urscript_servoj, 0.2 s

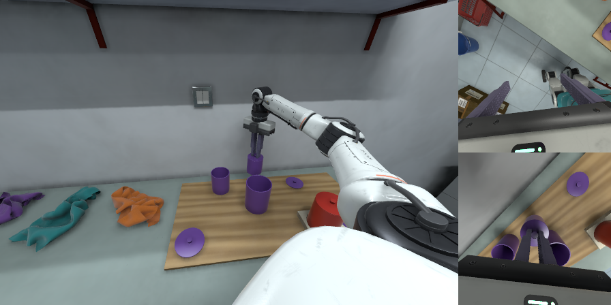R joints 79 72 -62 65 -101 104 -98, 450 -595 209, 0 0 -100, -100 2 0, 16. L joints 139 62 -98 109 125 -115 54, 330 299 411, 0 0 -100, 0 -100 0, 128. Torso joints 387. Base. Head -47 31. Camera 131 -66 580, 58 -63 -51, -74 -68 0
servoj([1.3770, 1.2489, -1.0838, 1.1335, -1.7633, 1.8172, -1.7051]) # right
rq_move(223) # right
servoj([2.4283, 1.0817, -1.7094, 1.9094, 2.1874, -2.0053, 0.9387]) # left
rq_move(0) # left
set_torso([0.387])
set_base([0.000, 0.000, 0.0000])
set_head([-0.8265, 0.5394])

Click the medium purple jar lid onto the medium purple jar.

servoj([1.4268, 1.1465, -1.0786, 1.1154, -1.7920, 1.8644, -1.6297]) # right
rq_move(255) # right
servoj([2.4281, 1.0831, -1.7095, 1.9101, 2.1871, -2.0046, 0.9381]) # left
set_base([0.000, 0.000, 0.0004])
